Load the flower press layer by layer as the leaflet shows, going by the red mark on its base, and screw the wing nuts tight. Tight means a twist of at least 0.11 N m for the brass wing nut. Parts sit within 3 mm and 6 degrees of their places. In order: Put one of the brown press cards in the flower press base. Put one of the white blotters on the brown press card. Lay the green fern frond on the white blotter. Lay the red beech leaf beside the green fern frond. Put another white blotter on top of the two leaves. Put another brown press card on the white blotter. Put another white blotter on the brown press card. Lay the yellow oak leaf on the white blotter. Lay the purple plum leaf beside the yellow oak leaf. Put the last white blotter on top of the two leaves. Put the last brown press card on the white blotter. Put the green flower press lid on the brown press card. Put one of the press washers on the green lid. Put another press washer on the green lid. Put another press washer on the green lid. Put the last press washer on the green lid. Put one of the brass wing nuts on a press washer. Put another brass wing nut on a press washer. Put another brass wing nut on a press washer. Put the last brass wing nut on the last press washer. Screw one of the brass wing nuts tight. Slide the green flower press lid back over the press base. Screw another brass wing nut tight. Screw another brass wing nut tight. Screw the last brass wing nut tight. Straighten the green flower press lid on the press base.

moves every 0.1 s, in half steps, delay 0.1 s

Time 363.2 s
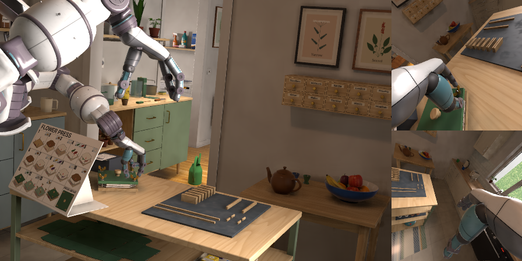C511 R473539575501600500595500533119t521486652i530630654m506630655e378544498 L445651776500600500420500440021t521470653i522412655m508446593e344558835

L495502482i500502499
L496500486
L493502488i500503499
L492500491
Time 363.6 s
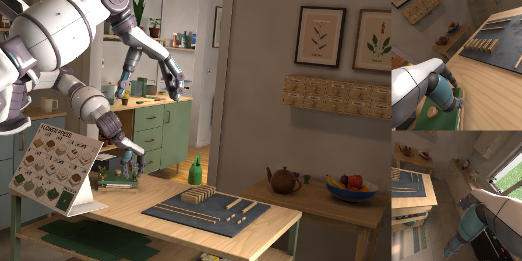C511 R473539575500600500595500533119t521486652i530630654m506630655e379544498 L444651773500600499420500440021t521470653i522413655m508446593e346558835

L492500493
L489500495i500503500
L489500495
L488502497
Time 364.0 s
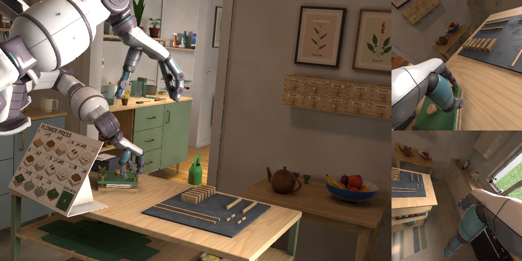C511 R473539575500600500595500533119t521486652i530630654m506630655e378544498 L443651772500600500420500440021t521470653i522413655m508446593e345559835

L486502498
L485500502
L484500504
L483500509
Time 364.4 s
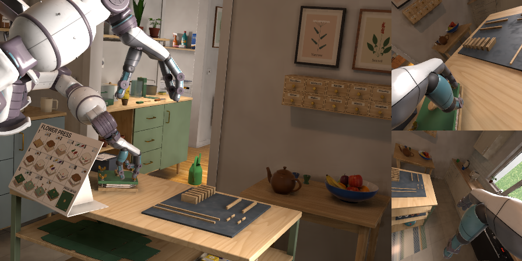C511 R473539575500600500595500533119t521486652i530630654m506630655e378544498 L440651772500600500420500440020t521470653i522414655m508446593e342559835

L481500513
L484500518
L487500521
L493500525
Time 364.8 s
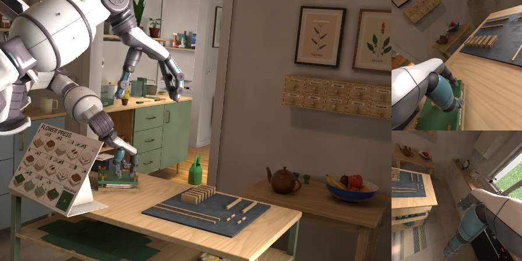C511 R473539575500600500595500533119t521486652i530630654m506630655e378544498 L436651775500600499420499440019t521470653i523416654m508446593e336559836

L500500523
L503502520i499498500
L506502516e496492501
L507500512i499497500
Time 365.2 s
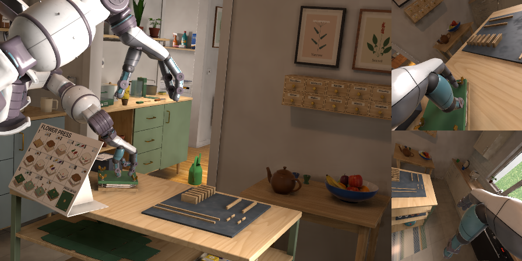C511 R472539575501600500595500533119t521486652i530630654m506630655e378544498 L436651779500600499420499440019t521470653i523417654m508446593e333558836

L507500510i499496500
L508500509
L510500507i499496501
L511500505i499496501
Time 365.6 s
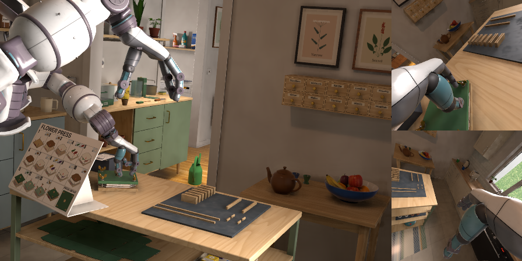C511 R472539575501600500595500533119t521486652i530630654m506630655e379544498 L437651781500600499420499440020t521470653i523415654m508446593e333558836

L512500503
L514500502
L515500500
L516500496
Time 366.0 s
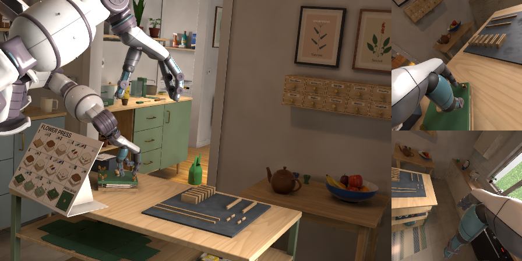C511 R472539575501600500595500533119t521486652i530630654m506630655e379544498 L440651782500600499420499440021t521470653i522413655m508446593e335558836

L517500492
L518500489
L517502484i500499500
L513502483
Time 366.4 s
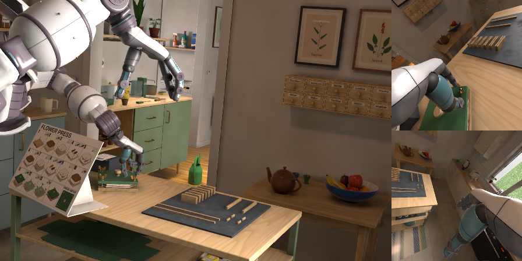C511 R472539575501600500595500533119t521486652i530630654m506630655e379544498 L444651779500600499420499440021t521470653i522412655m508446593e340558836

L509500482i500501500
hold
L501502496i500502500
L500506506i500502500
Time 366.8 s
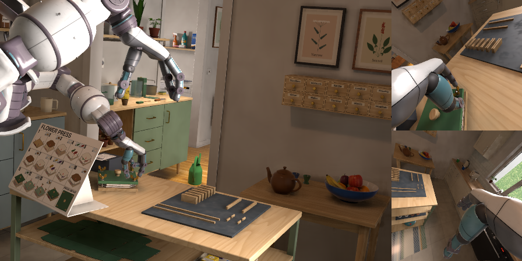C511 R473539575500600500595500533119t521486652i530630654m506630655e379544498 L445651777500600500420500440021t521470653i522412655m508446593e343559835

L502508513i500503499
L503510518
L505510518i500501500e496496501
hold
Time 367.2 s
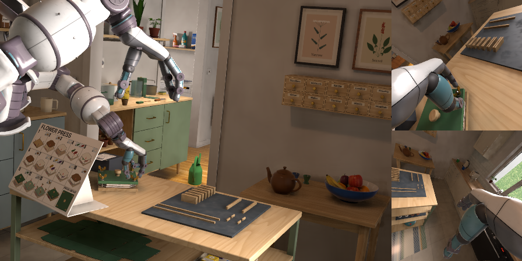C511 R473539575500600500595500533119t521486652i530630654m506630655e379544498 L446653780500600499420499440020t521470653i522414654m508446593e342559835

hold
hold
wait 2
Li500503500
Lt500496500i501506500
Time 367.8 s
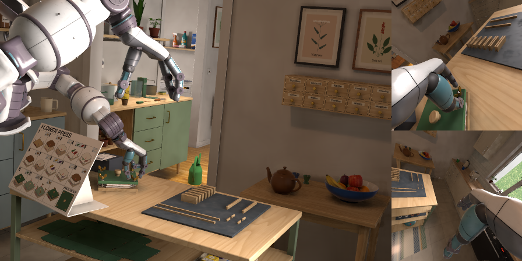C511 R473539575500600500595500533119t521486652i530630654m506630655e379544498 L446653781500600499420499440020t521470653i522414655m508446593e342558835

hold
Li501506500
Lt500497500i501506500
Lt500497500i501506500
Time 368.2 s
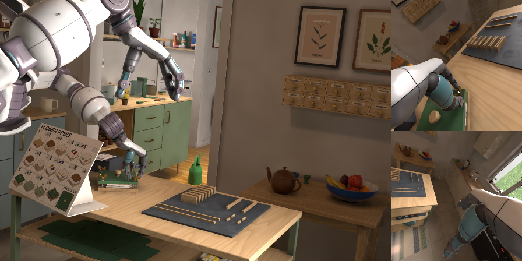C511 R473539575500600500595500533119t521486652i530630654m506630655e379544498 L446653781500600499420499440012t522466653i524422655m508446593e342558835

Lt500497500i500506500
Lt500496500i500506500
Li500506500
Lt499496500i500502500
